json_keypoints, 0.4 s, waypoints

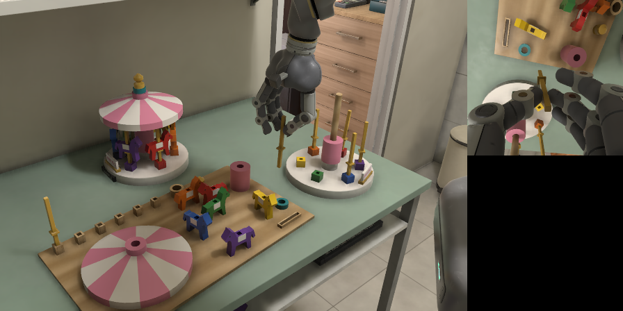R 471 -316 199, 14 -4 -99, 95 -28 14, 4, tips 0 -15 176, 30 22 178, 0 12 176, -30 22 178. Base. Camera 273 569 635, 29 -82 -50, -94 -34 1
{"arm": {"points": [454.1, -311.3, 317.3, 459.7, -312.4, 196.8, 482.0, -318.9, 200.2], "thumb": [0.0, -14.6, 175.7], "index": [30.3, 22.3, 178.4], "middle": [0.0, 12.3, 176.4], "ring": [-30.3, 21.9, 178.3]}, "base": [0.0, 0.0, 0.000]}

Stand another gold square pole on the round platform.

{"arm": {"points": [388.0, -372.4, 294.5, 394.8, -373.7, 174.3, 413.9, -378.9, 177.1], "thumb": [0.0, -7.9, 173.2], "index": [30.3, 23.1, 178.4], "middle": [0.0, 5.0, 173.6], "ring": [-30.3, 22.6, 178.4]}}
